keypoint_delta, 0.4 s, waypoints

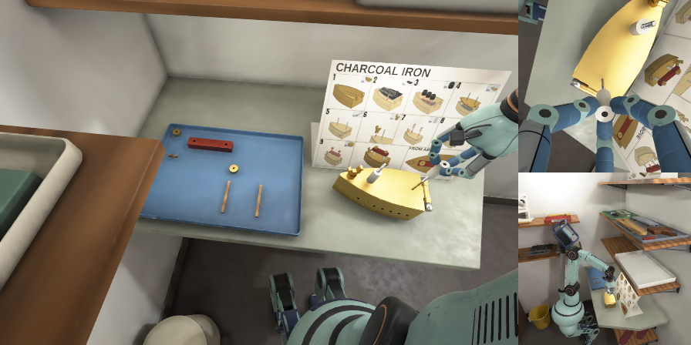R 397 401 263, -6 100 2, 22 0 98, 15, tips 0 -16 146, 13 7 146, -13 8 147. Base. Head -7 59. Camera 597, 0 86 52, 100 0 0

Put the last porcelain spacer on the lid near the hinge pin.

R500515500503501514497500486t500506498i491495495m509496496 B500500500
